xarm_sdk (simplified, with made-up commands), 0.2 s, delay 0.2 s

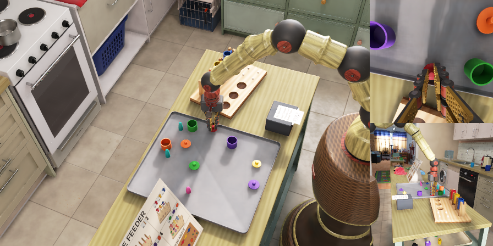R 616 -221 36, 0 0 -100, 100 -10 0, 10. Base. Camera 557 1012 1580, 9 -63 -77, -100 -6 -7
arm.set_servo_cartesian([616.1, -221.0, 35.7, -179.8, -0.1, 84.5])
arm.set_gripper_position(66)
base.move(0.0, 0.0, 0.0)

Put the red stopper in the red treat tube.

arm.set_servo_cartesian([616.5, -223.0, 46.7, -179.7, -0.1, 85.0])
arm.set_gripper_position(0)
base.move(-0.1, -0.2, 0.0)
